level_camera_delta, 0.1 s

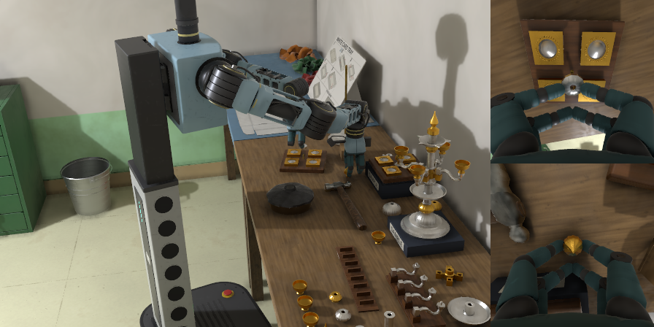R 311 942 1781, 0 100 0, 0 0 100, 20, tips 19 -17 129, 19 19 131, -19 5 126, -19 -5 126. L 131 906 1916, 0 100 0, -18 0 -98, 17, tips 19 17 110, 19 -16 108, -19 -5 108, -19 6 108. Base. Camera 967, -3 45 89, 100 6 0

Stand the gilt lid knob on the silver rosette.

R480456497500499500485t500529485i500457471m500473480r500527480 L500500500500500500486t500495498i500507495m500505497r500495497
